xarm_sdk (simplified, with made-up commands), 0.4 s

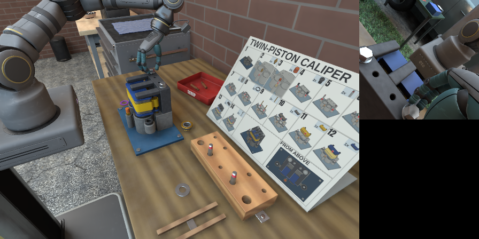R 438 -7 180, 0 0 -100, -99 -14 0, 23, tips 13 21 104, 20 55 105, 5 57 105. Base. Camera 252 -620 457, 33 72 -62, 90 -44 -3
arm.set_servo_cartesian([438.3, -6.6, 180.2, -179.9, 0.1, -81.8])
arm.set_gripper_position(242)
arm.move_thumb(12.9, 20.7, 104.4)
arm.move_index(20.3, 55.2, 105.0)
arm.move_middle(5.3, 57.3, 105.2)
base.move(0.0, 0.0, 0.0)

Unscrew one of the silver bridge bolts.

arm.set_servo_cartesian([438.4, -6.6, 180.4, -179.9, 0.1, -81.8])
arm.set_gripper_position(111)
arm.move_thumb(12.9, 26.8, 104.4)
arm.move_index(20.3, 49.0, 105.3)
arm.move_middle(5.3, 49.6, 105.3)
base.move(-0.1, 0.1, 0.0)
